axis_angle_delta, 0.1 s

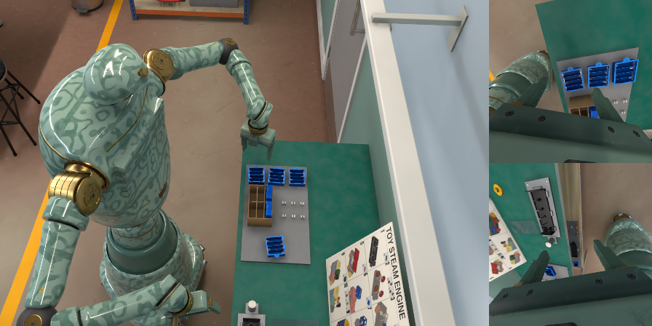R 405 -341 961, 27 22 -94, -88 -34 -33, 85. L 387 278 925, 0 -1 -100, 99 -15 0, 85. Base. Camera 641 -751 2234, -17 59 -79, 96 29 1

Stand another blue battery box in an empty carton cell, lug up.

right position: 0.0 0.0 0.0; rotation: -0.89 0.39 -0.24 0.1
left position: -0.5 2.3 -1.8; rotation: -0.73 0.02 0.69 21.8
base: 0.0 0.0 0.0
